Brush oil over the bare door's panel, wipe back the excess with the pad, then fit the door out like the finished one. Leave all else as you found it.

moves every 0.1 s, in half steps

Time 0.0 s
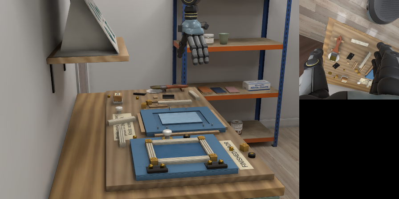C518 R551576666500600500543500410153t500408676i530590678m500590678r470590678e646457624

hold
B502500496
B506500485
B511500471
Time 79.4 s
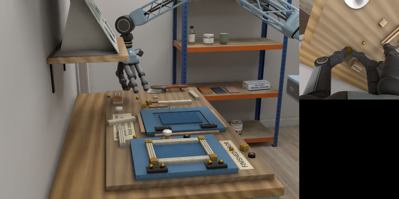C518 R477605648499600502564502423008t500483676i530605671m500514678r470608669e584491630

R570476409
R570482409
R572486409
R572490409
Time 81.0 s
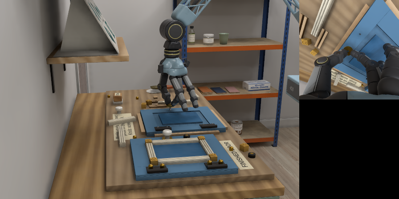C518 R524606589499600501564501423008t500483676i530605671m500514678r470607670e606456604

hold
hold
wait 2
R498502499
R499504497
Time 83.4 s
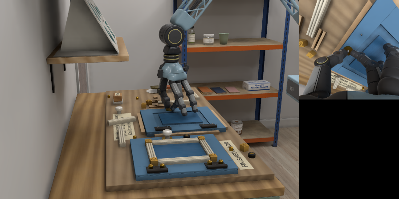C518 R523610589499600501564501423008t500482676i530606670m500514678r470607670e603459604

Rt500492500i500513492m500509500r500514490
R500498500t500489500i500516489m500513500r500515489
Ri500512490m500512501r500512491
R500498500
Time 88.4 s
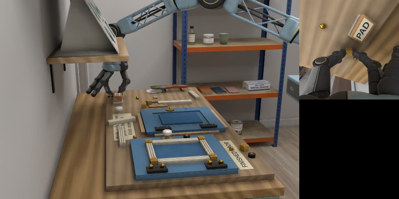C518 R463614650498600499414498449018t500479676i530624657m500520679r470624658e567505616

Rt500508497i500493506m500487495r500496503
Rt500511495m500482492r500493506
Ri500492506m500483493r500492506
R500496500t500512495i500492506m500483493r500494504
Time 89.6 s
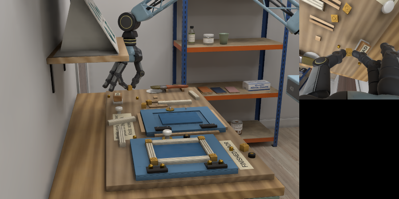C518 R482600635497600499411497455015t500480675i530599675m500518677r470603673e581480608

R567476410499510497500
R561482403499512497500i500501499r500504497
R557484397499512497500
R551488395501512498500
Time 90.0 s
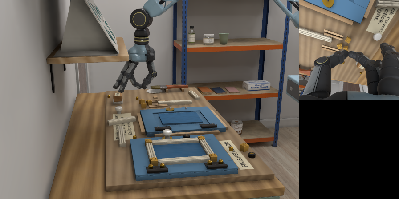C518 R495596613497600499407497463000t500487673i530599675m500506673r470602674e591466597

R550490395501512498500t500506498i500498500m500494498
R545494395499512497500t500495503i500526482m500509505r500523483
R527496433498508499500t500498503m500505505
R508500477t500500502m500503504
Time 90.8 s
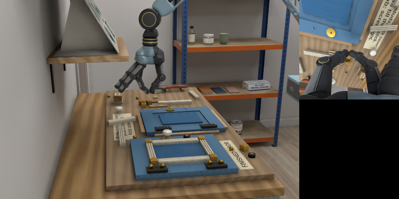C518 R502595596497600499405497469000t500488676i530624657m500509678r470624657e597459586

R500500506499488502500t500493500m500509500
R500500513499474504500t500489500m500512500
R500502523499456504500t500488500m500512500
R501506532498442506500t500489500m500511500
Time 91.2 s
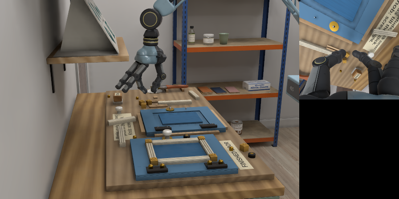C518 R502596600495600497416495447021t500477676i530625657m500521678r470625657e598459590

R501510539497430508500t500492500
R500510540498424510500
R499512542498424512500
R500514540500424513500
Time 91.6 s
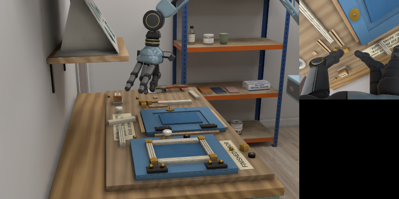C518 R502598608491599492458489410033t500471676i530625657m500527678r470625657e600460603

R499518542501422513500
R499518542501422515500
R499522542501422515500
R499524542503424516500
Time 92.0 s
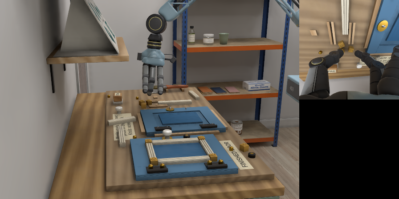C518 R502603617487598487518489402033t500471676i530625657m500527678r470625657e603465619

R500524534503436516500
R499520525502452511500
R501516515502470507500
R500510506500486504500
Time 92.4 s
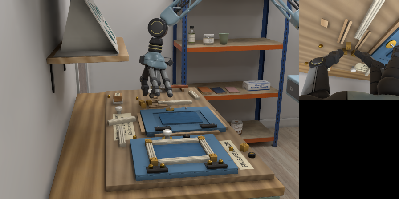C518 R502607622485597484548493413033t500471676i530625657m500527678r470625657e605470631

hold
R500500500
hold
hold
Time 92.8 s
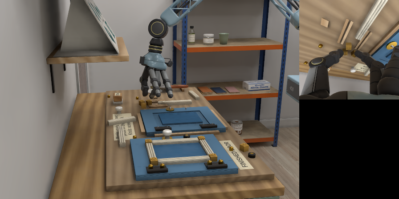C518 R502607622484597484549493413033t500471676i530625657m500527678r470625657e605471632

R500502500t500501500m500499500
R501508498t500502499m500497499
R501516498t500509498i500496504m500486496r500498502
R501520498t500501500i500500499m500499500r500500499
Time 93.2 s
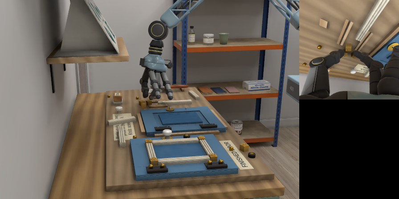C518 R502610622484597484549493413022t500475675i530623658m500520676r470624658e605472632

R501520498t500508498i500497503m500489497r500498501
R500516500t500498501i500502498m500505502r500502498
R500510500r500503497
R500506500m500507502r500503497
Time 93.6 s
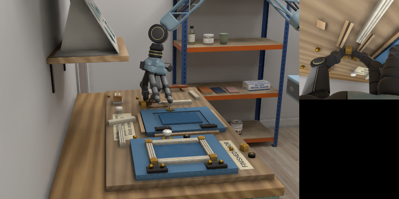C518 R502613622484597484549493413024t500475675i530622660m500522677r470620661e603473633

Ri500503497r500505496
Ri500505496
Rr500505496
Ri500503497r500504496
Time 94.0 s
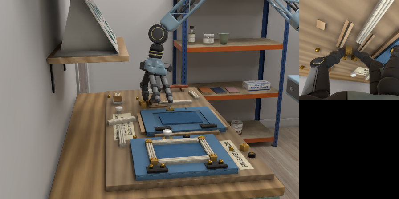C518 R502613622484597484549493413027t500474676i530625657m500524678r470623658e603473633

Rt500501500m500499500r500502498
R502500501t500504500m500496500
R502502501
Rt500504500m500496500
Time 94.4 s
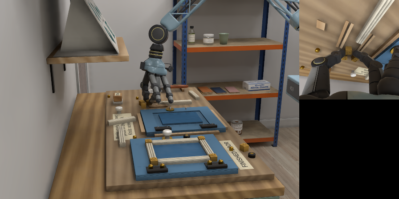C518 R502613622484597484549493413021t500477676i530625656m500521678r470625657e603473633

Rt500504500m500496500
Rt500504500m500496500
Rt500499500m500499500
Rt500503499i500498502m500494498r500498501
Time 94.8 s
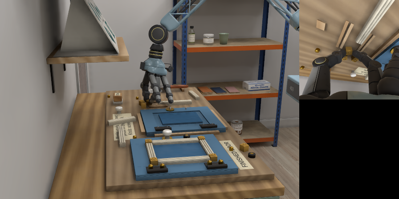C518 R502613622484597484549493413018t500478676i530625656m500519678r470624657e603473633

Rt500507497i500493506m500488495r500493506
Rt500512496m500483493r500493506
Rt500511496i500492506m500485494r500492506
R500496500t500511496i500492506m500485494r500492506
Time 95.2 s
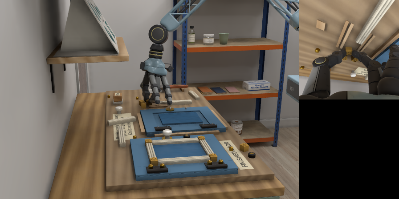C518 R502613622484597484549493413015t500480675i530617663m500518677r470616664e603473633

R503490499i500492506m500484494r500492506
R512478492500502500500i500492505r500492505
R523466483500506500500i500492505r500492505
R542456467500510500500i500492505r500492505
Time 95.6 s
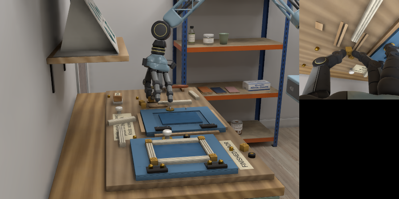C518 R505608619483597484546494411015t500480675i530607670m500518677r470606670e606469631

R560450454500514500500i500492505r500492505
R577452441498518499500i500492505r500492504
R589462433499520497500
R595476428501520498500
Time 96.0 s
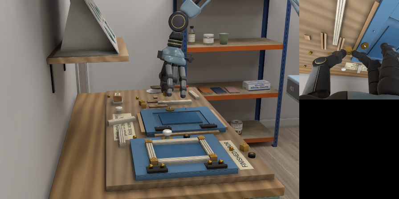C518 R523599606481597487533494406015t500480675i530599675m500518677r470598675e619455619

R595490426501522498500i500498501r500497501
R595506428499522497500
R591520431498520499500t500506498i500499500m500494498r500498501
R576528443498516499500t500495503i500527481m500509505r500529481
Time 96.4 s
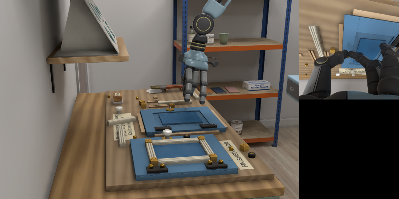C518 R543601591479597490517494402000t500487673i530598675m500507673r470596676e630445603

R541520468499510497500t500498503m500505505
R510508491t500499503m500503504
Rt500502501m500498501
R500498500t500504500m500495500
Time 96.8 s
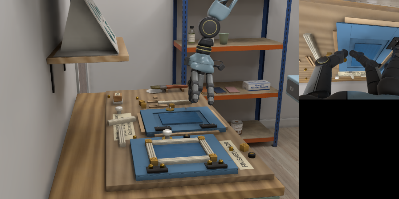C518 R546603588479597490514493401002t500486676i530624657m500510678r470624657e631444600

Rt500505500
R497500501500502500500t500498500m500504500
R493500506499510497500t500493500m500509500
R488498510498522495500t500489500m500512500
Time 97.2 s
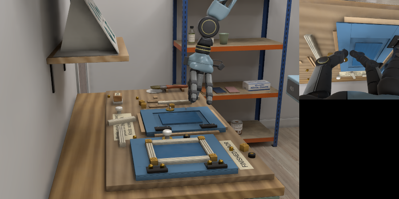C518 R545602589480598490509492401007t500484676i530625657m500514678r470624657e630444600

R479498518495540492500t500488500m500512500
R471498528493556489500t500488500m500512500
R462500535494570487500m500508500
R458502538492578486500
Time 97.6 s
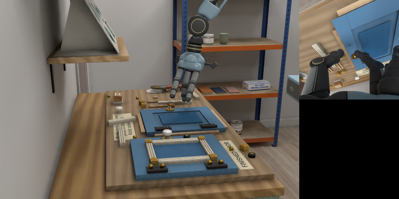C518 R538602595485599493463488408032t500472676i530625657m500527678r470624657e625445597

R456506537494580487500
R458510540496578488500
R460514534496574488500
R465518532497568490500
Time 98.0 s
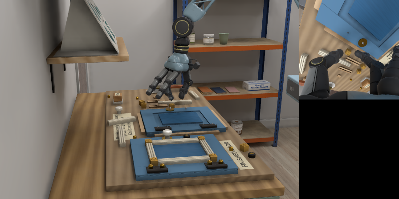C518 R529605604491600496418490444034t500470676i530625657m500527678r470624657e614450595

R471518526498554493500
R481514516500536496500
R491510507501518498500
R497506503
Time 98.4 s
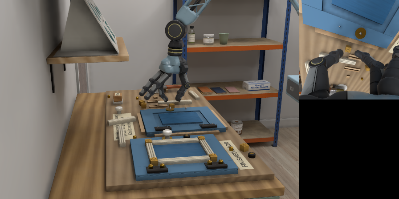C518 R526608607494600497407493465034t500470676i530625657m500527678r470624657e607453593

hold
R502500501500500500500
hold
hold
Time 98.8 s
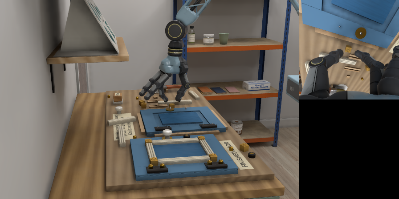C518 R526608607494600497407493465034t500470676i530625657m500527678r470624657e607453593

R500500500506506502500
R501502498511514504500
R502504494519522505500e497494450
R501506496526526505500e494496442
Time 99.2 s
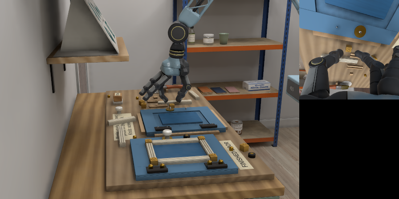C518 R526608607491599509403493476034t500470676i530625657m500527678r470624657e607453587

R500510496523524506500
R500518496518520504500
R499522497512512502500
R498522499
